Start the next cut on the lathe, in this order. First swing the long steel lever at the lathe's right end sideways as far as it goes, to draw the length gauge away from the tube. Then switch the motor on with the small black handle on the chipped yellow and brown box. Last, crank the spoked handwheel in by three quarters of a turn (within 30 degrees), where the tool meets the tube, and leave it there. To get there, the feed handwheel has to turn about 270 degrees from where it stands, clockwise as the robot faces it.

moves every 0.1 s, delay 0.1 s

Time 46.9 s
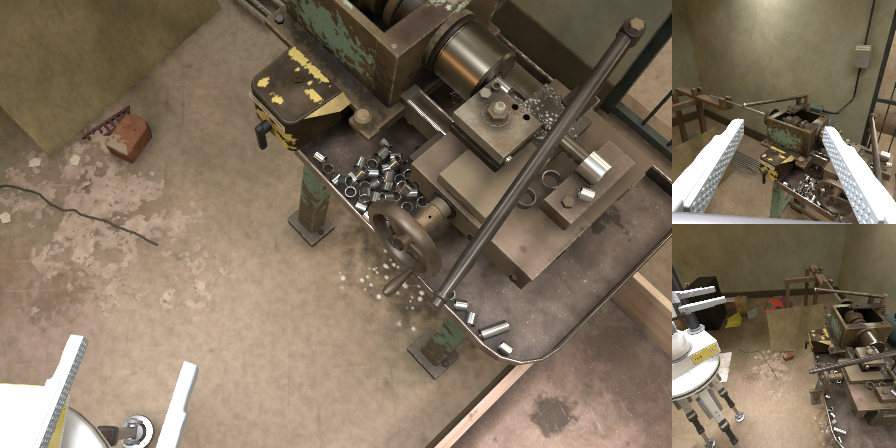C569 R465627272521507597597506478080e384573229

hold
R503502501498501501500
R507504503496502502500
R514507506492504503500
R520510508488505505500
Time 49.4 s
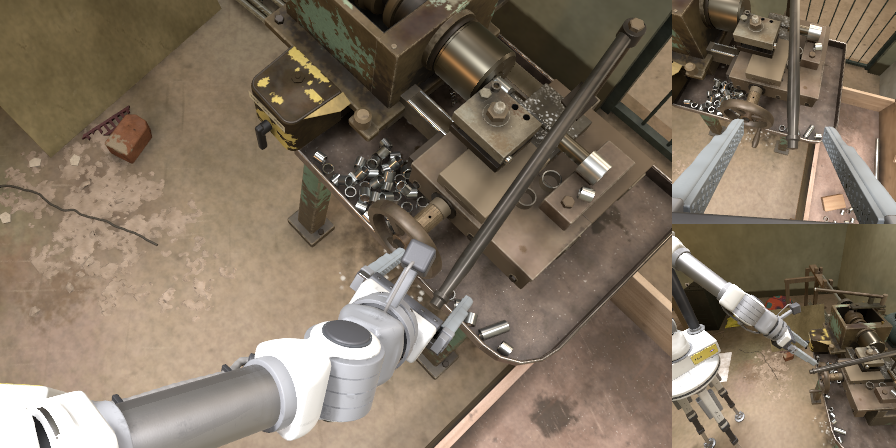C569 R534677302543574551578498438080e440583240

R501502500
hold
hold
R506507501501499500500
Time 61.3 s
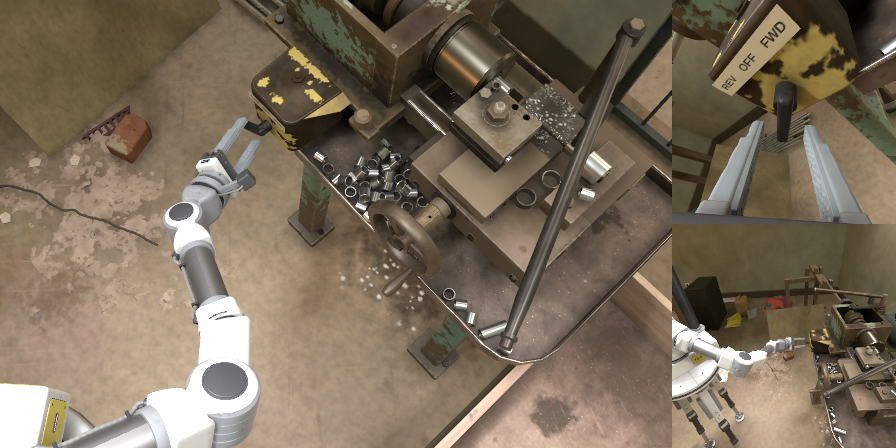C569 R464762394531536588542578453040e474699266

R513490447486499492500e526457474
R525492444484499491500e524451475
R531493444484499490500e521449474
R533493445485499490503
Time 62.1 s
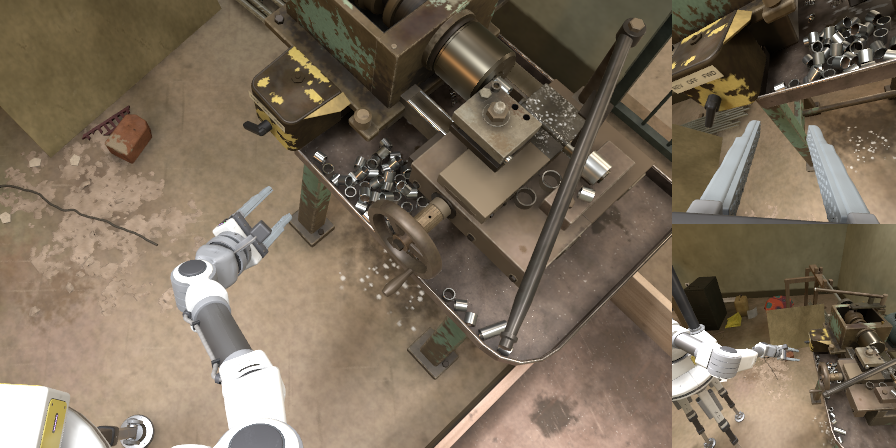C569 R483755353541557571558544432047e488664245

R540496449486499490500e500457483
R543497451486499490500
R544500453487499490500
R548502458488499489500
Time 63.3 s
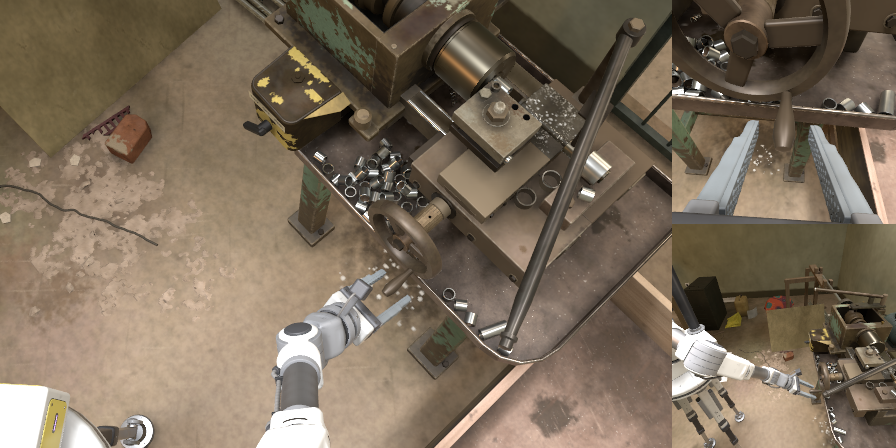C569 R532765324559561553567500426050e488658240

R503503503
hold
hold
R500500500500500500467
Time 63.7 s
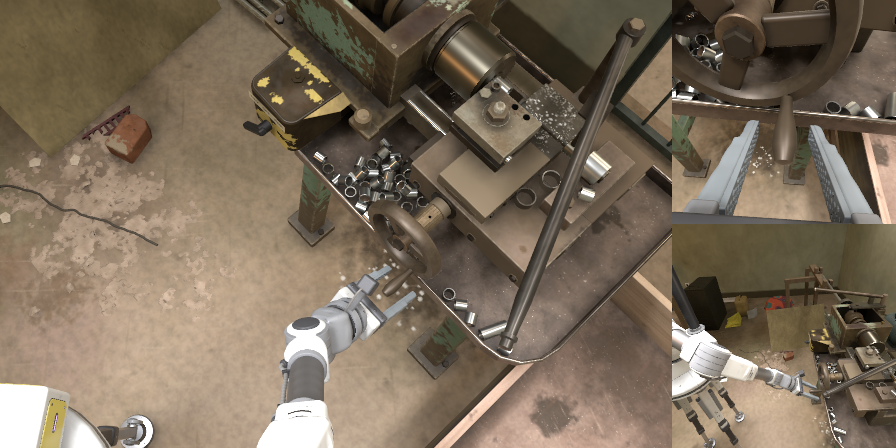C569 R533766325559561553567500426050e488659240

hold
hold
hold
hold
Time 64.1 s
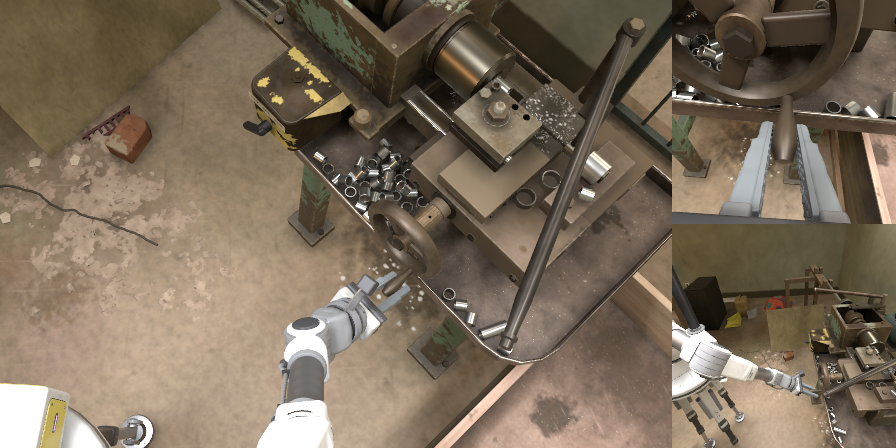C569 R533766325559561553567500426020e488659240

hold
R500500500500500500497
hold
hold
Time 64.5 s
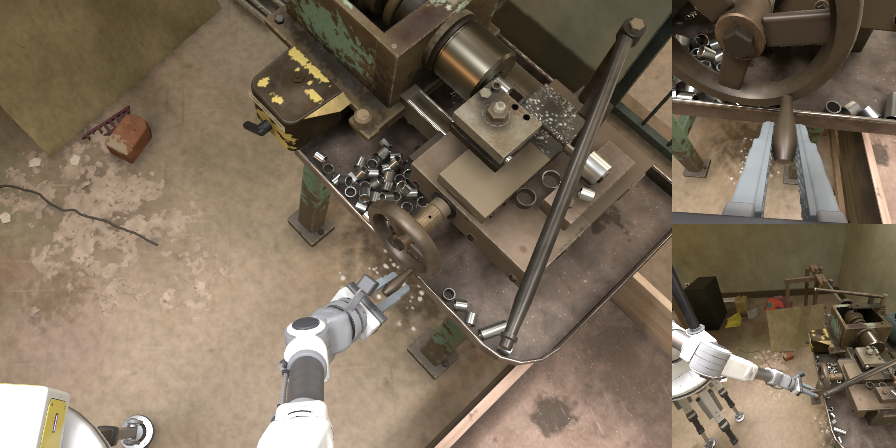C569 R533766325559561553567500426020e488659240

hold
hold
R496504505500500500505
R492508511
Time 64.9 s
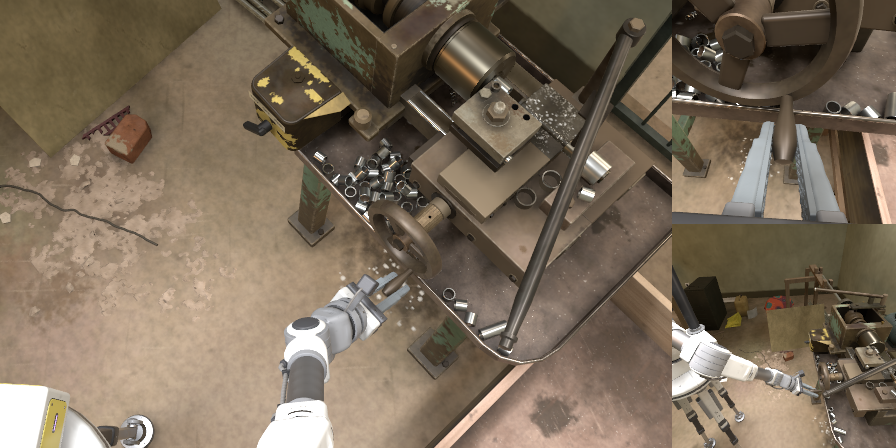C569 R533766325559561553567500426020e488659241

R484511520
R478509526
R475502531
R474494531
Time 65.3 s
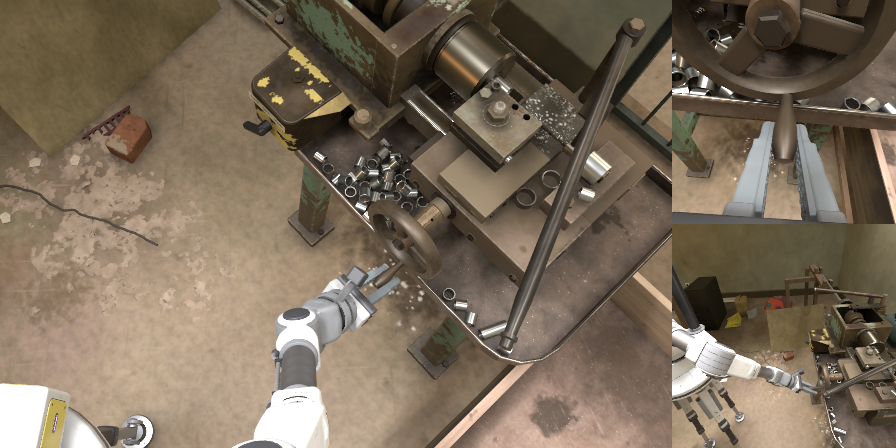C569 R527770332559561554567501426020e487663248

R476484529e494485529
R478477526e494478525
R482470521
R486464516
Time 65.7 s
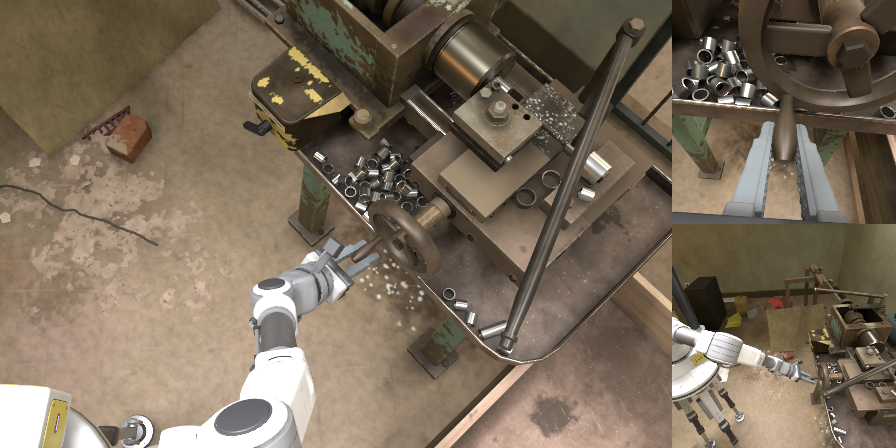C569 R518763342559561553567500426020e485656256

R493461509
R497457504
R503456497
R508457491
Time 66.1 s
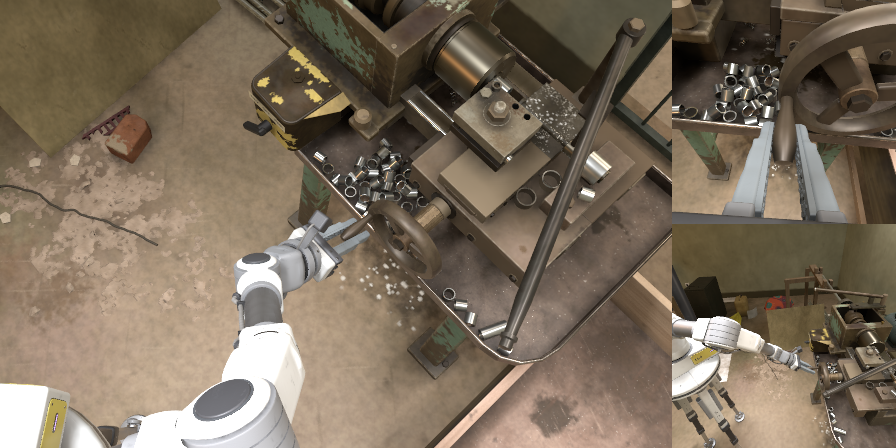C569 R516749345559561553567500426019e483642256

R513462485
R517465480
R521473477
R523480474
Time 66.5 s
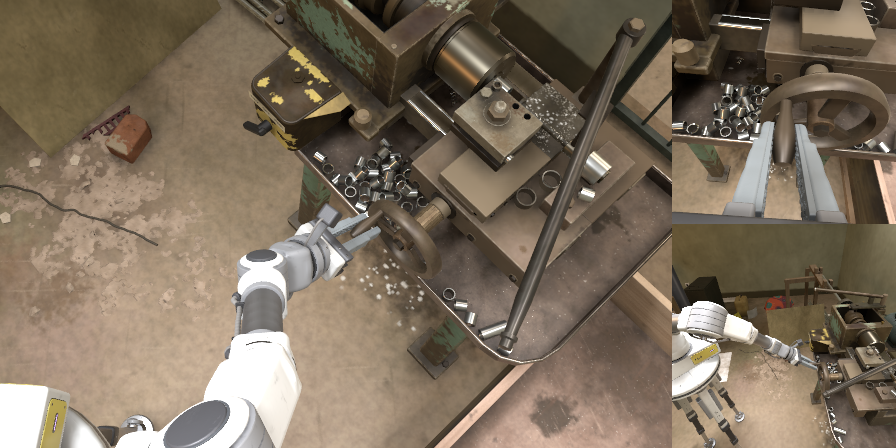C569 R521735339558561553567501426020e481631248

R526489471e499490476
R527497470
R526508470
R524517473
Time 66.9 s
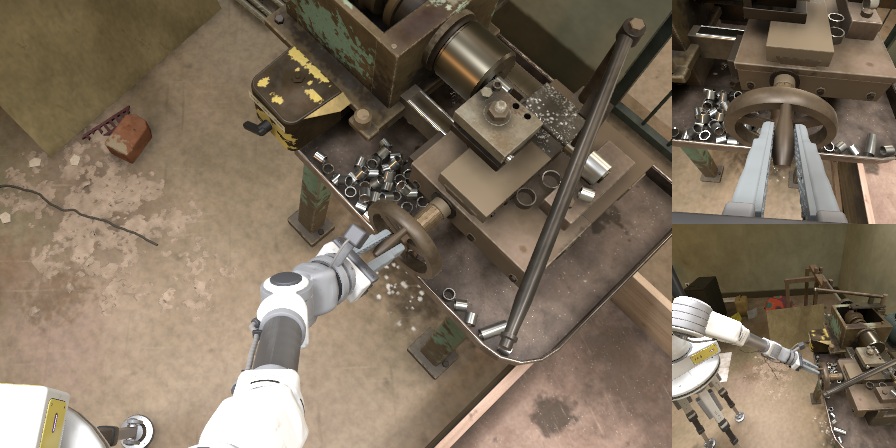C569 R530731329558561553567501426019e482629238

R519522478
R513521485
R507514492
R503508496
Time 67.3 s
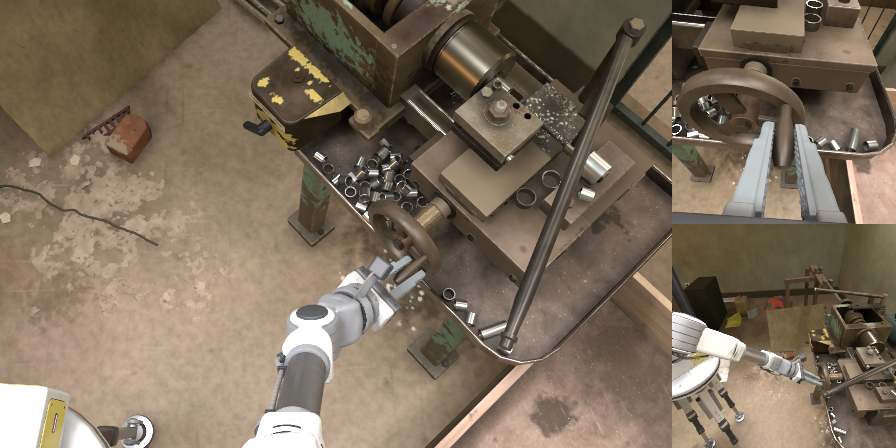C569 R536738322559561554567501426020e485636233

hold
hold
R500501499500500500526
hold
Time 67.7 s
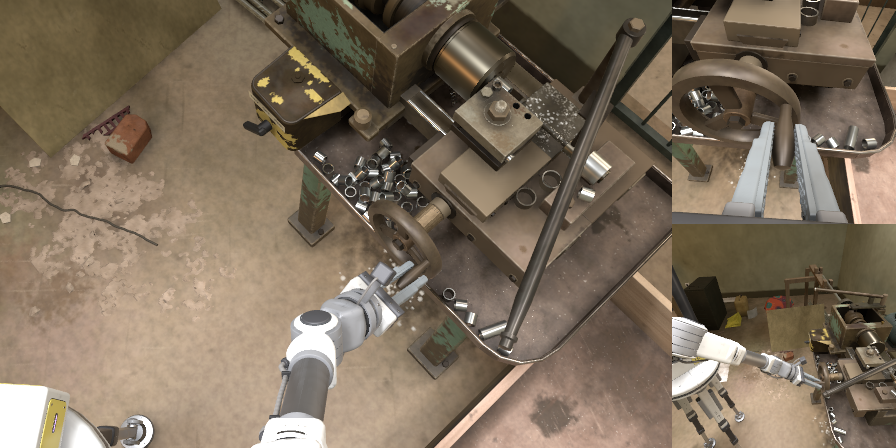C569 R537739322559561553567500426020e485636233

hold
hold
R500500500500500500507
R496496497
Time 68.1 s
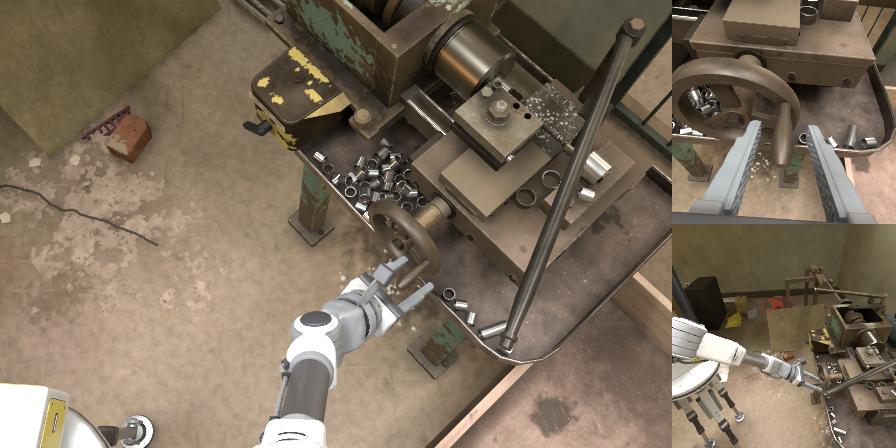C569 R537739322559561553567500426052e485637233

R491491492500500500510
R484484487
R480479483500500500511
R476476480
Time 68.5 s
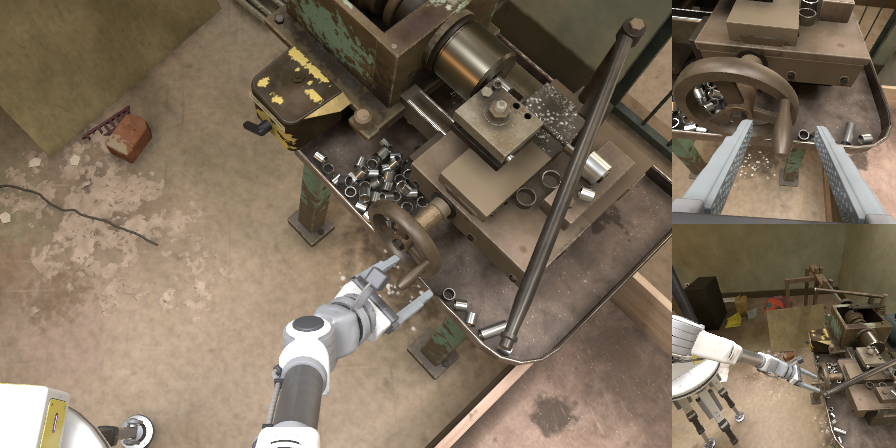C569 R533735318559561553567500426069e483630228

R474474478500500500506
R475475478e483469485
R478478481e483472487
R482483485e486479489
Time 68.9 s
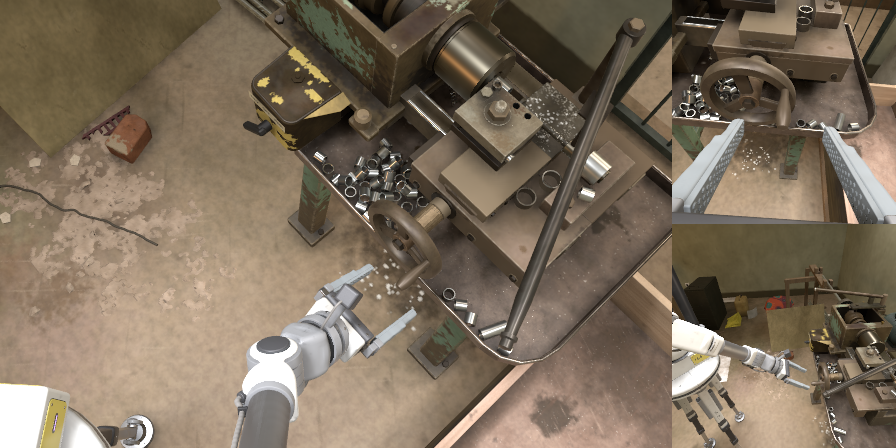C569 R523725309559560553567500426080e477619221

R486486488e489485490
R492491493e493490495
Re497496498
hold
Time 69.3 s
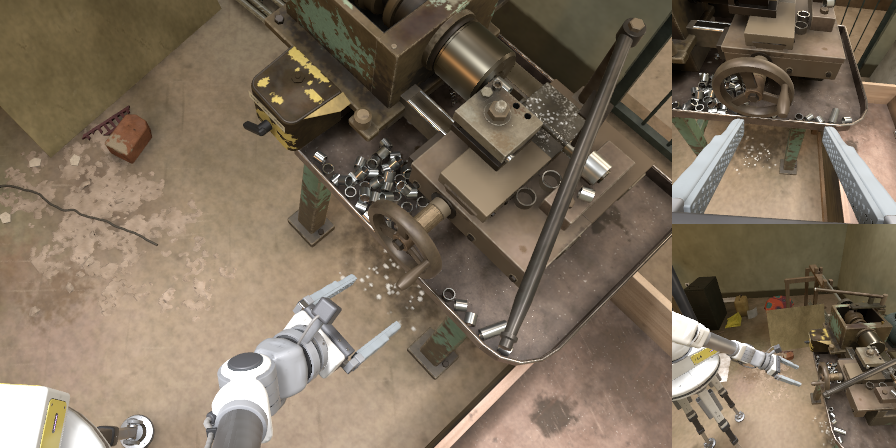C569 R518720305559561553567500426080e473614219

hold
R500500500
hold
hold
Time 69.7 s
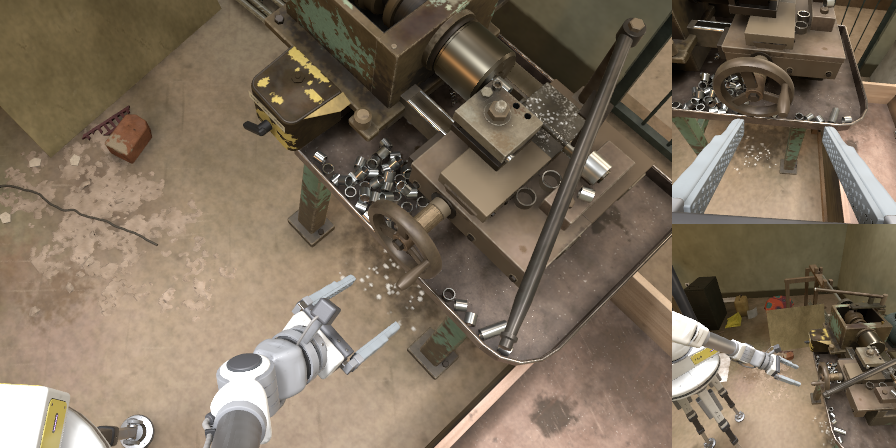C569 R518720305559561553567500426080e473615218

hold
hold
hold
hold
